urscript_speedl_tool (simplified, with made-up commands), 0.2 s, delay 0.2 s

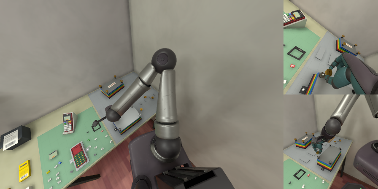R -221 659 300, 0 100 0, -56 0 83, 8, tips 15 32 124, 15 64 125, 7 45 63, -10 42 56, -22 42 51. Base. Camera 1638, 0 80 61, 100 0 0

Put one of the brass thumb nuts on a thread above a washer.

speedl(in_tool([0.003, -0.007, 0.006, 0.00, 0.00, 0.00]), a=5)
rq_move(255)
set_thumb([0.000, 0.000, 0.000])
set_index([0.000, 0.000, 0.000])
set_middle([0.000, 0.000, 0.000])
set_ring([0.000, 0.000, 0.000])
set_little([0.000, 0.000, 0.000])
set_base([0.000, 0.000, 0.00])
